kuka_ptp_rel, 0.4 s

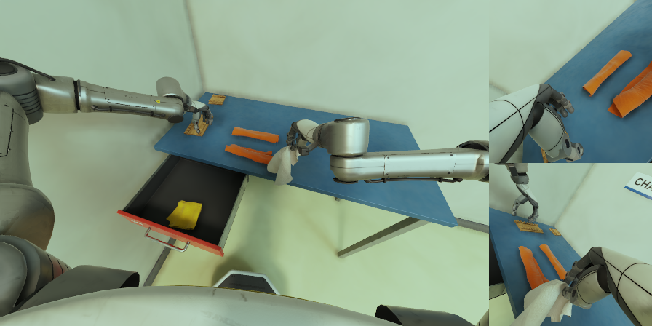R joints 68 66 -82 139 22 -66 86, 571 -121 327, 22 8 -97, 91 33 24, 0, tips 18 45 133, 26 60 135, 7 61 135, -11 55 132. L joints 83 65 -101 100 63 -33 50, 731 263 261, -2 1 -100, -93 37 2, 59, tips 12 -13 134, 25 -89 136, 6 -89 135, -12 -89 131. Torso joints 794. Base. Head 6 50. Camera 133 8 740, 64 7 -77, 11 -99 0

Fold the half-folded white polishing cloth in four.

R: PTP_REL {A1 3.85, A2 -16.91, A3 -1.73, A4 -0.90, A5 -0.75, A6 -19.78, A7 10.35}
R: GRIP(0.5)
L: PTP_REL {A1 0.25, A2 0.15, A3 0.00, A4 0.19, A5 0.23, A6 -0.15, A7 -0.09}
L: GRIP(59.9)
SET_torso({t1 -2.2})
